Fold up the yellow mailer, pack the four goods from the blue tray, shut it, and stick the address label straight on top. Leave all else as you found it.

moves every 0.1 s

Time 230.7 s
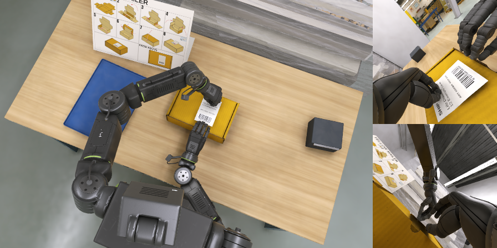C574 R513814339536551578514414549020t512523604i517555605m503555606r490556602l477557591e538819232 L526818367500600500407500536000t512463602i518456605m503460604r489458602l477457592e440769343

R482528472492502513500
R489544484
R496549495
R502541504
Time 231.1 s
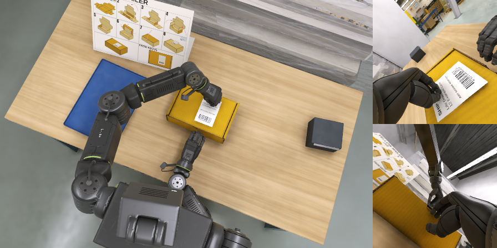C574 R509827334532558575523418553020t512523604i517555605m503555606r490556602l477557591e534819226 L526818367500600500407500536000t512463602i518456605m503460604r489458602l477457592e440769343

R504526507499500501500 L499504499
R503513505
hold
hold
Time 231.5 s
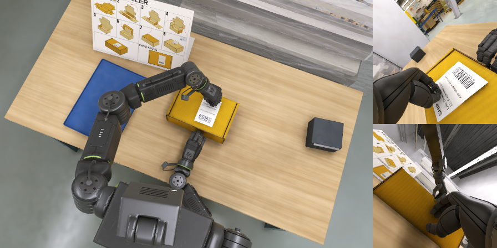C574 R510832336532559574523419554020t512523604i517555605m503555606r490556602l477557591e534819228 L526818367500600500407500536000t512463602i518456605m503460604r489458602l477457592e440769343

R500500500
hold
L498504497
L495504487
L490504476
L485505465500500500500
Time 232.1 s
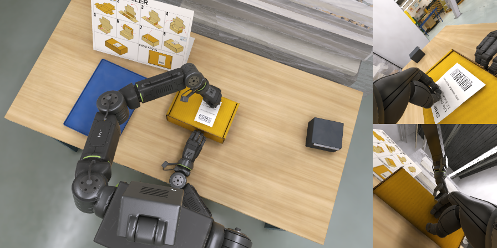C574 R510832336532559574523419554020t512523604i517555605m503555606r490556602l477557591e534819228 L525818364500600500407500536000t512463602i518457605m503460605r489458602l477457592e438769343

L482505460i501498501
L481506458t500500499
L483504460
L487499473
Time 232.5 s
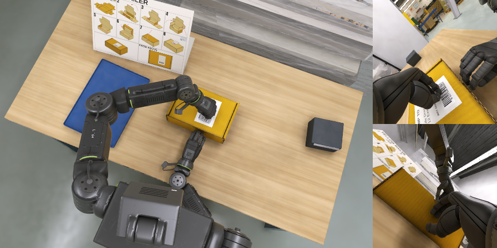C574 R510832336532559574523419554020t512523604i517555605m503555606r490556602l477557591e534819228 L520818352501600500406501535000t512464602i518457605m503460605r489458602l477457592e428771342

R501500499 L492494489m500499501
L498491514
L503489535t500495499i499502499m500501499
L506492549t501486494i499508496m500504497
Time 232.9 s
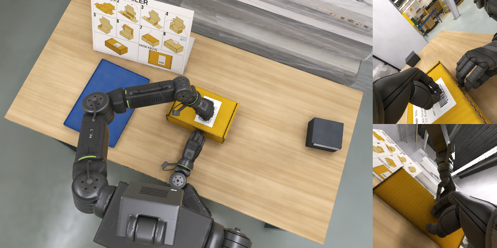C574 R510832336532559574523419554020t512523604i517555605m503555606r490556602l477557591e534819228 L518816354500600500407500536000t512463601i519455606m503459605r489458602l477457592e427770342

L507497553t502479489i498513494m501507496
L506504542t501488495i499508497m501504498
L504508527t500499500i499502500m501502500
L502509512t499505502i499499501m501500500
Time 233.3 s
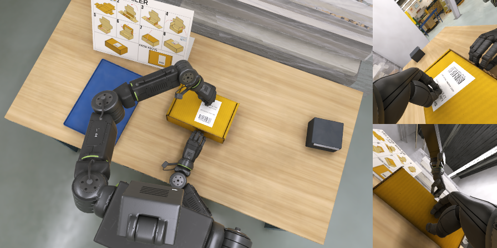C574 R510832336532559574523419554020t512523604i517555605m503555606r490556602l477557591e534819228 L520817368500600499407501536000t512458600i519456605m503459605r489458602l477457592e435769343

L499507502
L494505488
L489505476
L485505465
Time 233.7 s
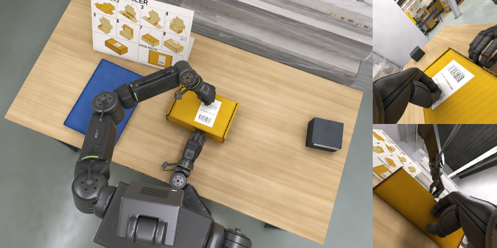C574 R510832336532559574523419554020t512523604i517555605m503555606r490556602l477557591e534819228 L519818367501600500407501535000t512461601i518456606m504459605r489458602l477457592e433770343

L482505459t498502500
L482505457i501499500e469503496
L483504460
L491499471m499500500
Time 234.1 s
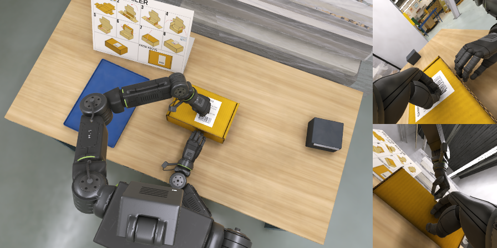C574 R510832336532559574523419554020t512523604i517555605m503555606r490556602l477557591e534819228 L514818355501600501406501535000t512462601i519457605m504459605r489458602l477457592e423771342

L501494485
L519491505
L535489521
L545493532
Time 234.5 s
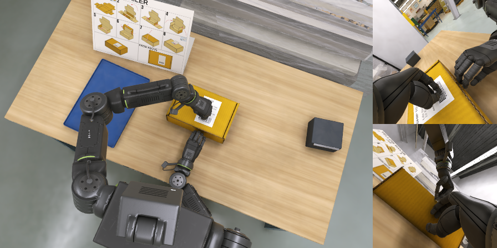C574 R510832336532559574523419554020t512523604i517555605m503555606r490556602l477557591e534819228 L517816354500600500407500536000t512462601i519455606m503460605r489458602l477457592e427771342

L547497535i499500500
L537503529
L524507519i499501500m501500500
L511509508
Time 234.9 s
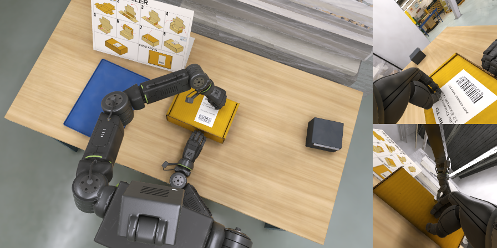C574 R510832336532559574523419554020t512523604i517555605m503555606r490556602l477557591e534819228 L530817364500600499407500536000t512462601i518455606m503460605r489458602l477457592e443769342

L503508500
L495505487
L489505475
L485505465e470505501
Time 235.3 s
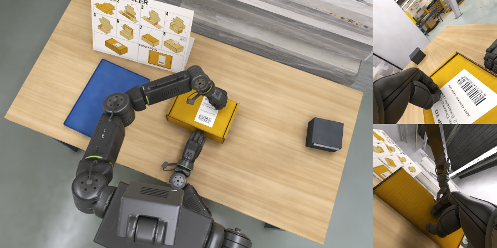C574 R510832336532559574523419554020t512523604i517555605m503555606r490556602l477557591e534818228 L530818362501600500407501536000t512463601i518457605m504460605r489458602l477457592e442771342

L482505460
L482505458
L482504459
L487504470
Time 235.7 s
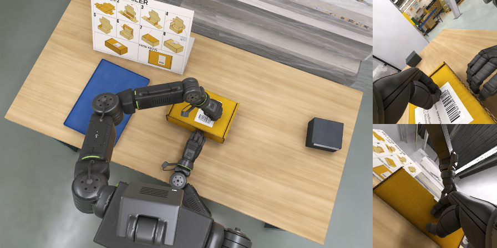C574 R510832336532559574523419554020t512523604i517555605m503555606r490556602l477557591e534819228 L525818350501600500406501535000t512463601i518457605m504460605r489458602l477457592e433772342

hold
Lm499500500
hold
hold
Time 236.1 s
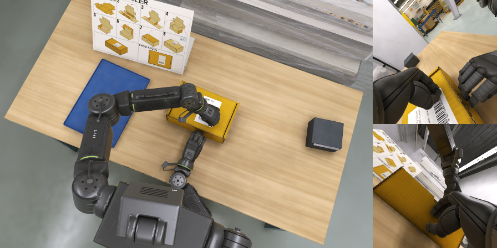C574 R510832336532559574523419554020t512523604i517555605m503555606r490556602l477557591e534819228 L523818346501600500407501536000t512463601i518457605m503460605r489458602l477457592e430772342

hold
R498491483t500494500i500506500m500506500r500506500l500506500 L490483503t499504501i501496501m500497501r500497501l499497500
R498482469t500489500i500511500m500512500r500510500l500511500e508497475 L480465509t498516503i501486502m499486502r499486502l498488502
R507471461t500484500i500515500m500515500r500513500l500513501 L465455519t498530502i502475501m499475502r499477501l499475501
R519465463m500512500r500512500l501509500 L453458527t500530501i500475499m500474500r500475499l501474500
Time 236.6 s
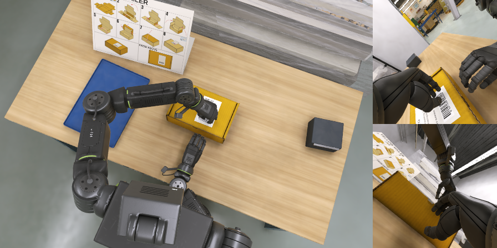C574 R510827329532559574523419554039t512514604i517566605m503566606r490565602l477568592e536818222 L519811349500600500407500536018t510476604i519444607m502447606r488446604l475445594e426769343

R530461467l501504500 L445465534t501520500m501484499r501484499l503486499
R535460471l500503499 L441469537t501508500m501490499r501490499l502492498e458480497
R537459472 L440470539t501502500
R535461473 L443471536i499500500e464477495
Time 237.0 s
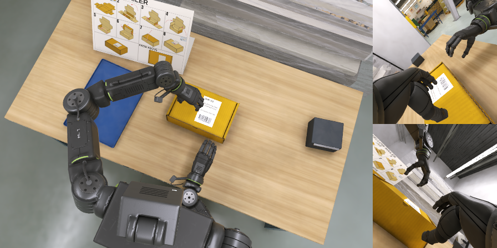C574 R520815319531559574523420555053t512506604i517571605m503572606r489572602l477573591e545814211 L501800360501600500407501536055t511495604i519427605m503429606r489428602l477427592e412762342

R526471479l500501500 L458479526t501499500
L476488514
L491495505
hold
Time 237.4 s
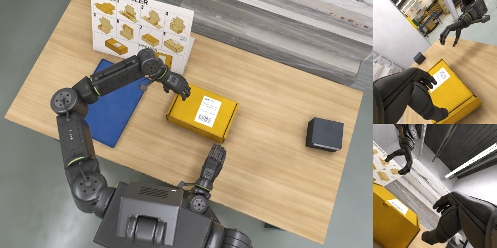C574 R527808314531559574523419554053t512506604i517571605m503572606r489572602l477574591e551811206 L490795367501600500407501536054t512494604i518427606m503428606r489427602l477426592e406758341

Lt501499501
hold
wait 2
L501499498
hold
